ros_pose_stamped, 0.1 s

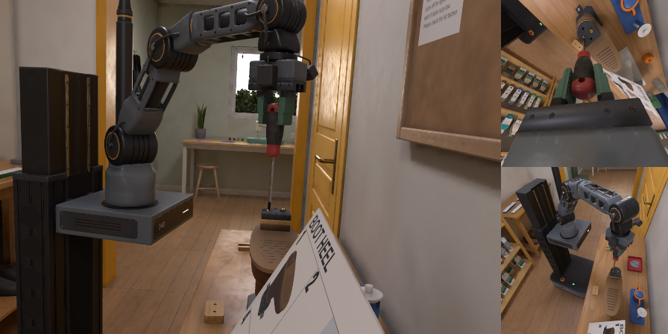R 511 -277 375, 1 -1 -100, 94 -35 1, 31. Base. Camera 637 -1035 390, -21 97 -14, 97 22 5
pose: {position: {x: 0.5114, y: -0.2768, z: 0.3745}, orientation: {x: 0.821, y: 0.571, z: 0.001, w: 0.004}}
gripper: {position: 0.0310}
base: {forward: 0.0000, left: 0.0000, turn_left: 0.000}

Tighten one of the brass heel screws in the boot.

pose: {position: {x: 0.5109, y: -0.2758, z: 0.3704}, orientation: {x: 0.775, y: 0.632, z: 0.001, w: 0.004}}
gripper: {position: 0.0213}
base: {forward: 0.0001, left: 0.0000, turn_left: 0.000}
